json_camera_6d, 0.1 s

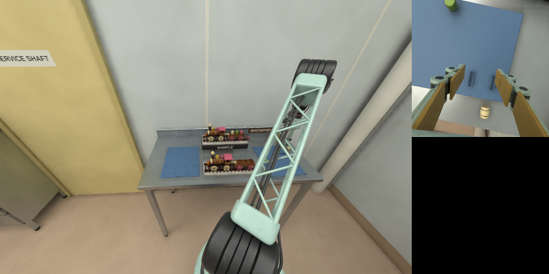R 617 47 1128, -11 83 54, -15 -55 82, 71. Base. Camera 1691, 0 -82 -57
{"arm": {"position": [0.617, 0.047, 1.128], "rotation": [-0.982, -0.014, -0.186, -0.147, -0.551, 0.822], "gripper": 0.071}, "base": [0.000, 0.000, 0.000]}

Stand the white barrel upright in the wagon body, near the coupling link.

{"arm": {"position": [0.669, 0.046, 1.151], "rotation": [-0.982, 0.001, -0.188, -0.156, -0.563, 0.812], "gripper": 0.071}, "base": [0.000, 0.000, 0.000]}
